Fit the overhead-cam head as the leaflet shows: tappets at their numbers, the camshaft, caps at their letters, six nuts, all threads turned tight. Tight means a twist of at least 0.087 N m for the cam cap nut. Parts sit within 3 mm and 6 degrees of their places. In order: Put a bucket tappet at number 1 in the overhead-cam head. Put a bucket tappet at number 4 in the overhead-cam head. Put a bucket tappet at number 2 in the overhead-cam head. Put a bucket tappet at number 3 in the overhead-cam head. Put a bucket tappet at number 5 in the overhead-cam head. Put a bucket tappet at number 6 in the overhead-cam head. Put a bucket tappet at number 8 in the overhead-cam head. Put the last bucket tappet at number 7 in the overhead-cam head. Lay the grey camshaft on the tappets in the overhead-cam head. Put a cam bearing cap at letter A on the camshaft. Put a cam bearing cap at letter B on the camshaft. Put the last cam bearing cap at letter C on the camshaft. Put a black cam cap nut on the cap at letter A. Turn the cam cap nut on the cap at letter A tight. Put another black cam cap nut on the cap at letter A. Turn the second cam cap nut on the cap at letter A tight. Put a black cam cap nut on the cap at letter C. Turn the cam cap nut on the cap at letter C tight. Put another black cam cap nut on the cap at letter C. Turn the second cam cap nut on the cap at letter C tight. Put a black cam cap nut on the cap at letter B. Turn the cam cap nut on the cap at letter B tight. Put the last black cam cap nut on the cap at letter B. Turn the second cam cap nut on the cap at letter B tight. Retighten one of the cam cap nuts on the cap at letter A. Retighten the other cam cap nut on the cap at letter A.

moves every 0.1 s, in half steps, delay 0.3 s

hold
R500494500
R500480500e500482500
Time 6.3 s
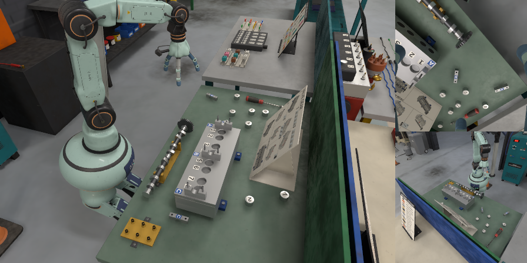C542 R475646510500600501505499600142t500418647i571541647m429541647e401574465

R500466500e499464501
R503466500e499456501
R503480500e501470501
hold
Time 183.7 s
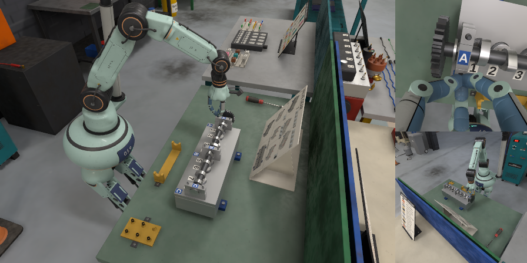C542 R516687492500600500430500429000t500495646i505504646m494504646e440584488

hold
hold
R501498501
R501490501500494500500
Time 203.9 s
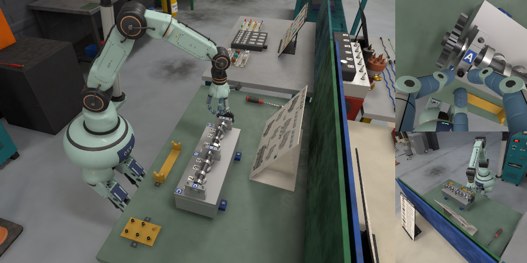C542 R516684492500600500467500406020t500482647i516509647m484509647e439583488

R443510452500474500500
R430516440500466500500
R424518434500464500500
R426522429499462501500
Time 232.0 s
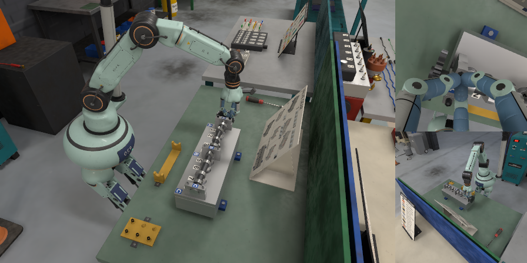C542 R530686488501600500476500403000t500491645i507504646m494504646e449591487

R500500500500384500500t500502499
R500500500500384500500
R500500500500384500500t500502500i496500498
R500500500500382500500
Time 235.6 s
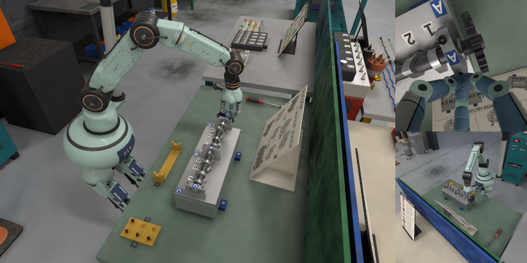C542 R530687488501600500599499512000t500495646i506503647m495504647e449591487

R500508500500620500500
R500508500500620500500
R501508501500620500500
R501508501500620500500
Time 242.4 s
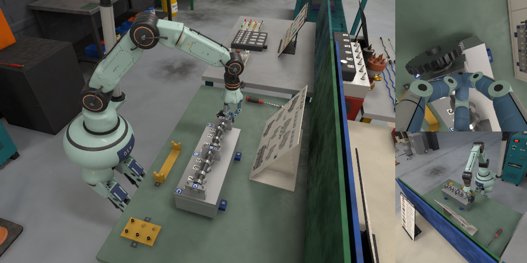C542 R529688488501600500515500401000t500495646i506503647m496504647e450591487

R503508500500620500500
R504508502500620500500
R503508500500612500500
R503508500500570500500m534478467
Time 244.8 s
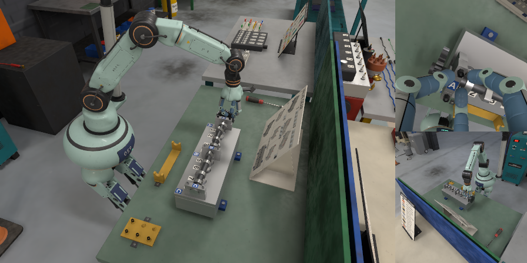C542 R529684488501600500463500407019t500482646i515509647m485509646e448590486

R439476423
R438478424
R450482438500500503500
R467488457
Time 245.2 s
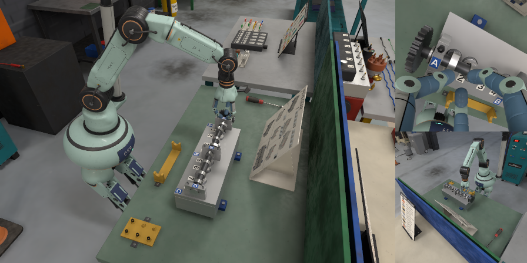C542 R519678475501600500463501407019t500482646i515509647m485509646e439583482

R484494479
hold
R500500500
hold
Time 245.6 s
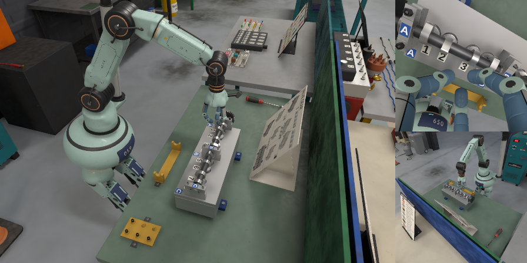C542 R512676465501600500463500407019t500482646i515509647m485509646e433580479

Rt500499500i501500500
Rt500490503i508504503m492505503
Rt500470506i526515506m474515506
Rt500454504i544525503m456525503
Rt500448497i547527497m453527497
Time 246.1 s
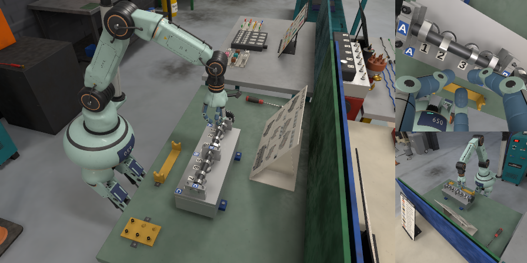C542 R512676465500600500463500407020t500482647i516509647m485509647e433580479

Rt500466495i533519494
Rt500480495m483510495
hold
hold
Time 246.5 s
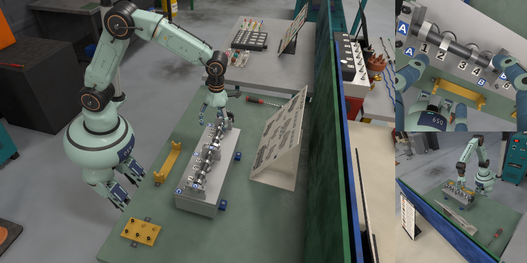C542 R512676465500600500463500407124t500429650i560535651m440535650e433580480

hold
R487502485500490500500t500506500i495497500m505497500
R473504467500476500500t500513500i490494500m510494500
R456508445500460500500i490494500
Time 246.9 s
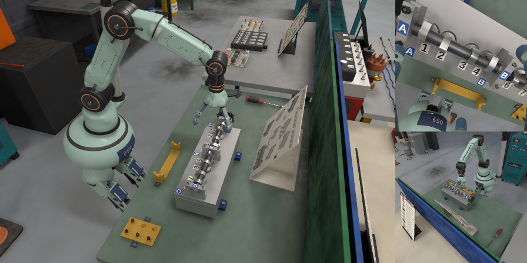C542 R512676465500600500463500407142t500417647i570541647m429541647e433580480

R443510428500450500500t500509499i491495499m508495499
R436512420500444500500t500506499i491495499m508495499
R435512419500442500500t500506500i490495500m509495500
R435512419500440503500t500506500i489494500m510494500
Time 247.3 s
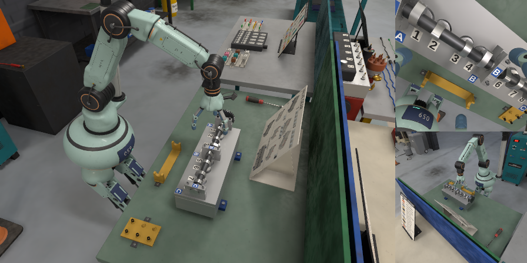C542 R505677456500600500484500401124t500429647i560535647m439535647e428577477

R434512417499440501500t500507500i489494500m510494500
R435512419499442501500t500508500i490494500m510494500
R435512419499440501500t500508500i490494498m510494500
R435512419500440503500t500508500i490494493m510494496
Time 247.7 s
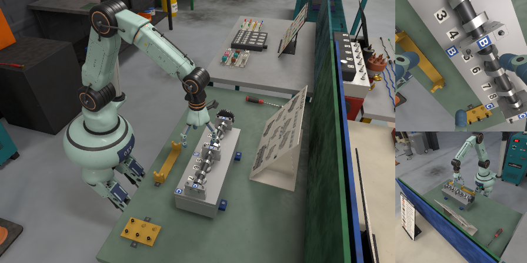C542 R492679441500600500523500403105t500436647i550529647m448530647e424576474

R437512417500440500500t500509500i490494490m510494492
R438516419500442500500t500509500i489493488m511494487
R438520419499442501500t500512495i490494492m511494489
R442530418499444501500t500512492i490494496m510495494
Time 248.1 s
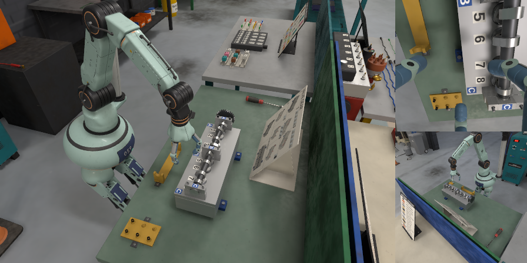C542 R477682420500600500567500426075t500447646i535520642m463521645e419576467

R448540418499448501500t500512489i491495499m510495498
R456550418499452501500t500512490i495497499m510494499
R463560423499458501500t500509494i495497500m505497500
R470570428499462501500t500507497i496498500m505497500
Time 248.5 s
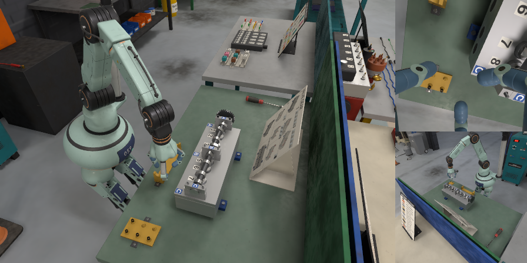C542 R465687405501600501589500455049t500460642i524514633m474515633e419577461

R475576431499466501500t500505499
R481578434499470499500t500505500
R482582435499472499500t500504500
R484582437497472500500i498499499m502499499
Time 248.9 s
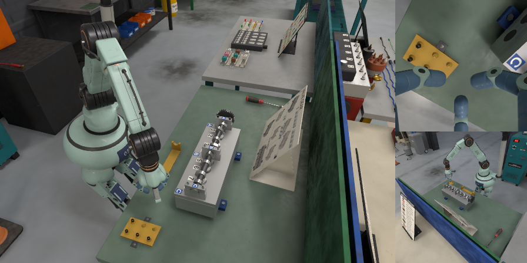C542 R456701386500600501599500489028t500473633i517510633m483510633e423588444

R483578440499474501500t500505498i494496496m506496496
R488562451499480501500t500502499i498499499m501499499
R492542467499486499500t500504498i495497497m504498497
R497520484499492499500t500502501i503502502m496502502
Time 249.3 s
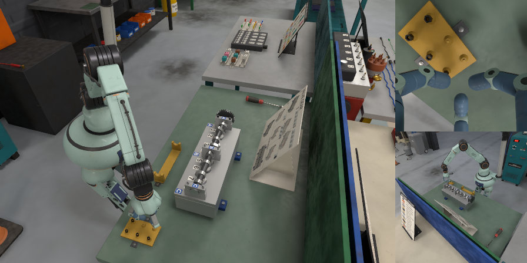C542 R452718372500600501599500510022t500478633i515509632m485509633e425601429

hold
hold
hold
R501516501499502501500
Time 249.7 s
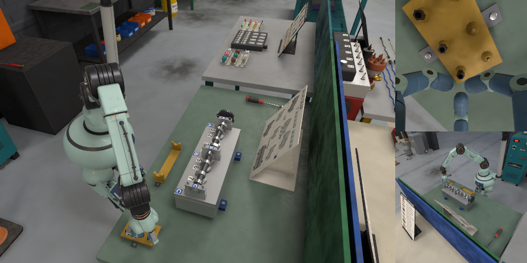C542 R450726365500600501598500519016t500482632i513507631m487507631e425606425

R501532501500504500500
R501536501
R500530500
R500518500
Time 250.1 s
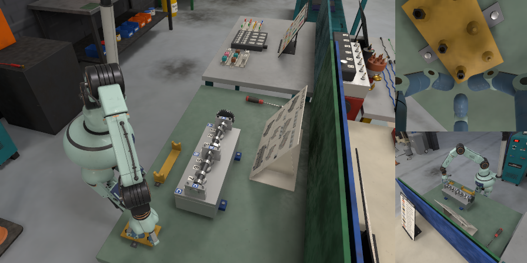C542 R450727365500600500598500519019t500482632i515509632m484509632e426606425

hold
hold
Rt500505500i496498500m504498500
hold
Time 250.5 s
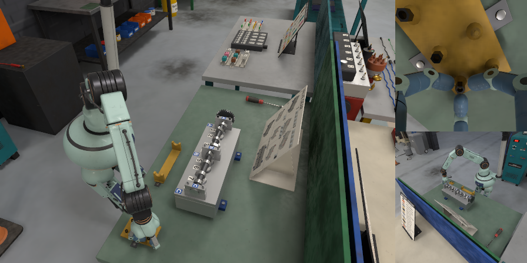C542 R450733366500600500598500518020t500482632i515509632m484509633e427610422

Rt500505500i496498500m505498500
Rt500504500i496497500m505498500
Rt500504500i496497500m504498500
Rt500499500i496497500m504497500
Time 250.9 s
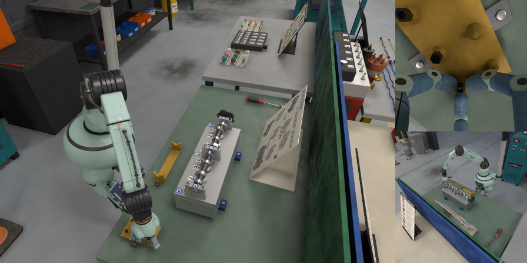C542 R450733366500600500598500518011t500487632i512507632m488507633e427610422

Rt500501499i498499499m502499499
Rt500504497i495497495m506497495
Rt500508495i491495492m509495492
Rt500509494i490495492m510495492
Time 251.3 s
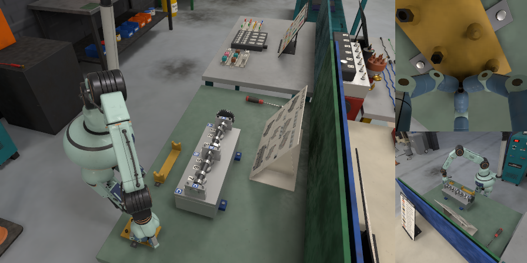C542 R450733366500600500598500518007t500487633i510505633m491505633e427610422

Rm509495493
hold
hold
R503482503500498500500i492495494
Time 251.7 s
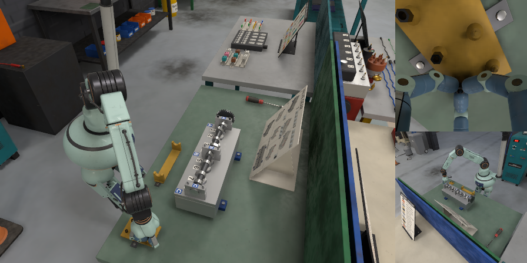C542 R450733366500600500598500518005t500488632i509505631m492505632e427610422

R504464507500492500500
R512446522500472500500
R523432538500450500500
R533422551500434500500
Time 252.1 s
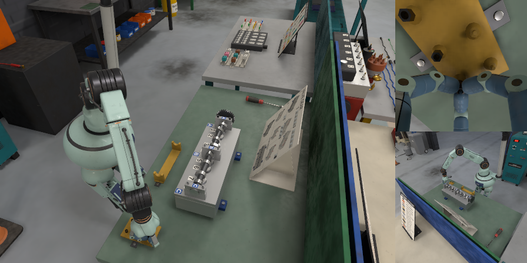C542 R451730366500600500598500520005t500489632i509505631m492505632e426607424

R535416560500422500500
R536416561501418501500
R536418561501418501500
R536416561501418501500
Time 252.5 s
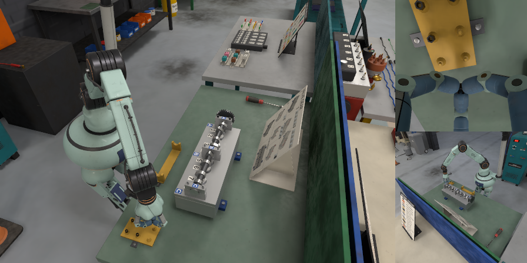C542 R457713377501600499578500562005t500489632i509505631m492505632e426595436

R538418560501418501500
R546422558503414500500
R557436548503416500500
R573458531503416500500
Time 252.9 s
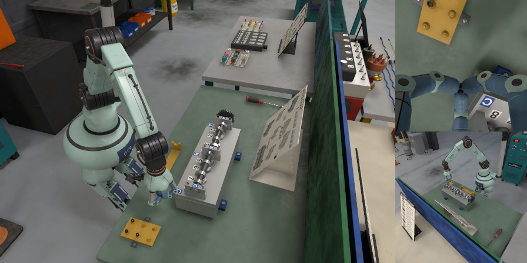C542 R465695390500600499527501596005t500489632i509505631m492505632e424584450

R580486514503424500500
R562512503501448499500
R534526499500474500500
R511518501500490500500
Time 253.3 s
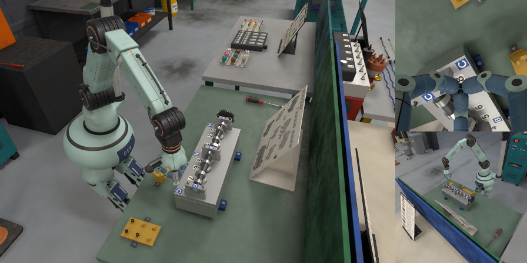C542 R479686398500600500466500594005t500489632i509505631m492505632e427584455

hold
R500500500
hold
R501502499
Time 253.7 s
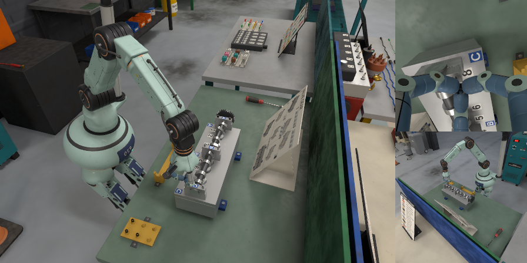C542 R484689398499600500455500589005t500489632i509505631m492505632e430586453

R506506497500500497500
R509512495
R509516495
R506516497
R503512500499500499500
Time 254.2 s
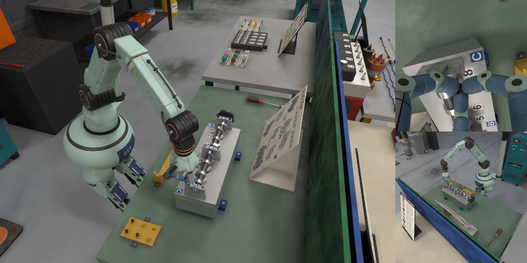C542 R484690398500600500455500589005t500489632i509505631m492505632e431587453

R500510500
R500506500
hold
hold
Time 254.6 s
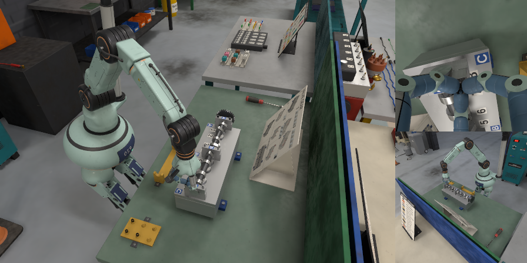C542 R486693397501600500455501589005t500489632i509505632m492505632e432588452

R501500499501548499500
R500500497501598499500i492494494m508494494
R499500499501616501500
R500500500501616501500
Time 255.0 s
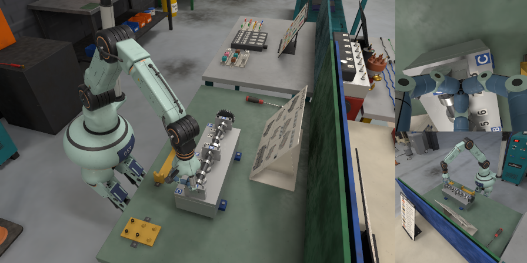C542 R486693397502600500468501595005t500489631i509505631m492505631e432588452

R500500500501616499500
R499500499501618499500
R499500499501616501500
R500500500501616501500
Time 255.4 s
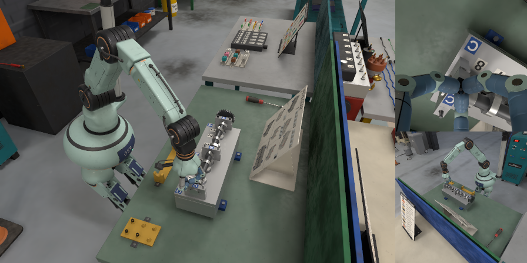C542 R486693397502600500552499586005t500489631i509505631m492505632e432588452

R500500500500618500500
R500498500501618499500
R500498500501616499500
R500500500500616500500
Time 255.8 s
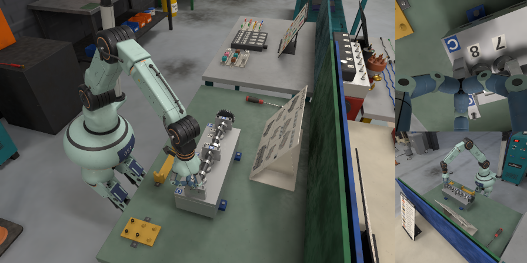C542 R486693397501600500599499515005t500489631i509505631m492505632e432588451

R500500500500616500500
R500498500501616499500
R500498500501616499500
R500500500500618500500
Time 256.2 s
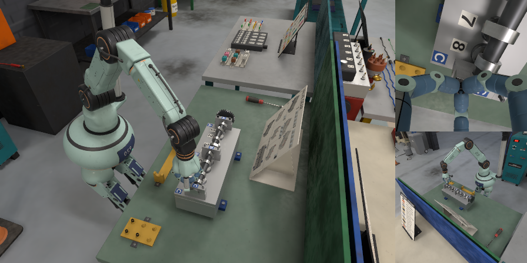C542 R486693397501600500575499434005t500489631i509505632m492505632e432588451

R501500501500618500500
R501498501500618500500
R500498500501616499500
R500498500501616499500
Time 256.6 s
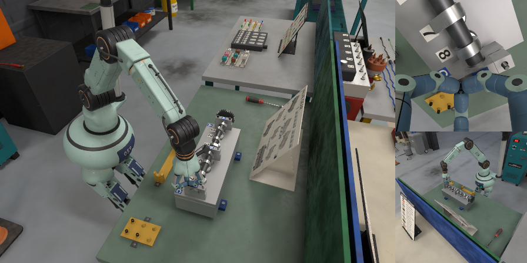C542 R486693397501600500497500400005t500489632i509505632m492505632e432588451

R501498501500616500500
R503498500500616500500
R501498499500616500500
R501498499500616500500
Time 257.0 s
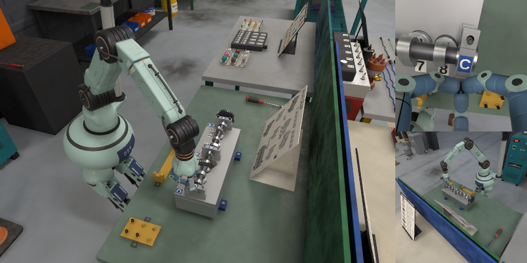C542 R485693397502600500422501438005t500489632i509505632m492505632e432588451

R501498499501618499500
R501498499501608499500
R501498499500568500500
hold
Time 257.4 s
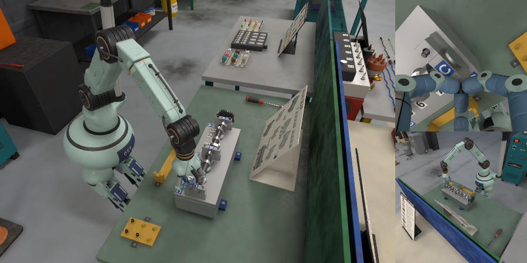C542 R485693397502600500402502521005t500489632i509505632m491505632e432588451

hold
hold
R501498499500500500500t500503498i495497497m505497497
Rt500499500i499500500m501500500
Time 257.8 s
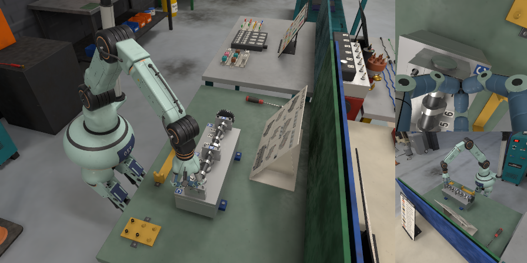C542 R486693397502600500413502549005t500489632i509505632m491505632e432588452

Rt500498500i502501500m498501500
R500500500500490500500t500496500i503502500m496501500
R500500500500450500500i503501499m497501499
R500500500499406501500t500498500
R500500500499384501500m498501500
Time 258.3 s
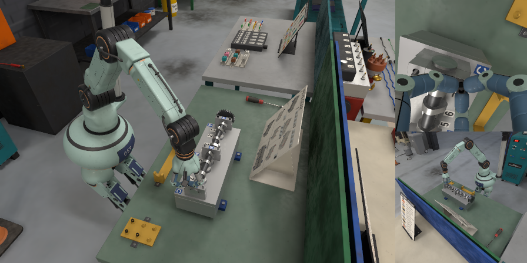C542 R486693397502600500412502547010t500487632i511506632m489507633e432588452

R500500500500382500500t500499500i501501500
R500500500500382500500i501501501
R499500499499380501500t500499501
R500500500499380501500
